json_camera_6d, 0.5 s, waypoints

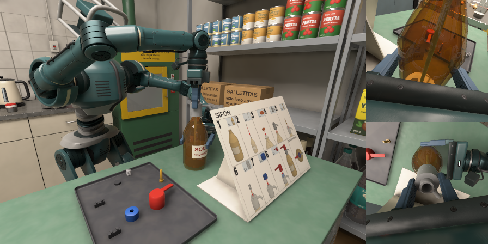R 47 -66 669, -1 96 29, 24 -28 93, 43. L 45 80 709, -40 50 -77, -91 -11 39, 92. Base. Camera 382, 1 -96 -29
{"right": {"position": [0.047, -0.066, 0.669], "rotation": [-0.971, -0.077, 0.226, 0.238, -0.278, 0.930], "gripper": 0.043}, "left": {"position": [0.045, 0.080, 0.709], "rotation": [-0.107, -0.861, -0.498, -0.912, -0.114, 0.393], "gripper": 0.092}, "base": [0.000, 0.000, 0.000]}

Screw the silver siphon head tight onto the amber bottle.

{"right": {"position": [0.048, -0.063, 0.670], "rotation": [-0.199, -0.291, 0.936, 0.980, -0.049, 0.194], "gripper": 0.034}, "left": {"position": [0.045, 0.080, 0.709], "rotation": [-0.107, -0.862, -0.496, -0.912, -0.113, 0.394], "gripper": 0.082}, "base": [0.000, 0.000, 0.000]}
